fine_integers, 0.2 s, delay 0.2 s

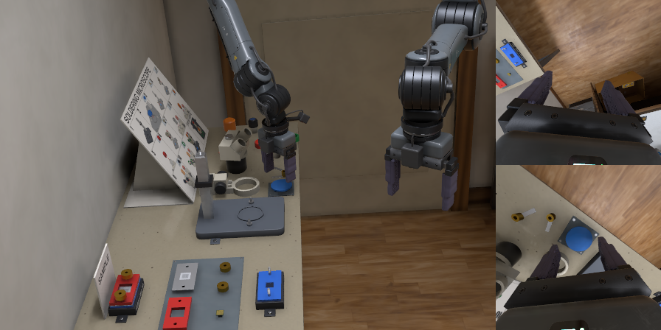R 186 -176 57, 0 0 -100, 19 98 0, 72. L 479 360 314, 0 0 -100, 0 100 0, 94. Base. Camera 1498 827 1027, -66 -56 -49, -60 79 -10
18572,-17615,5690,-2950,-31250,56,7200,47921,35998,31363,1,31414,7,9400,0,0,0

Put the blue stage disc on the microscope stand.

18527,-17459,3809,-2962,-31248,51,7200,47907,35957,31333,2,31411,4,9400,-4,-15,6
